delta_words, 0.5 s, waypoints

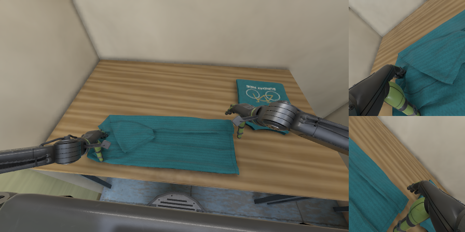R 249 511 325, 0 100 0, -16 0 99, 96, tips 15 -12 123, 21 106 124, 4 106 126, -13 107 122, -28 104 102. L -322 612 265, 0 100 -3, 16 -3 -99, 96, tips 15 12 123, 21 -106 124, 4 -106 126, -13 -107 121, -28 -104 102. Base. Head 6 54. Camera 629, 0 81 58, 100 0 0

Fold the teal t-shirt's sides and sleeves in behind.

R right 0t500500500m500500499r500500500l500500500 L right 1 down 2 near 3 tipnear 1t500500500i500500500m500502501r500500500l500500500 B501500500
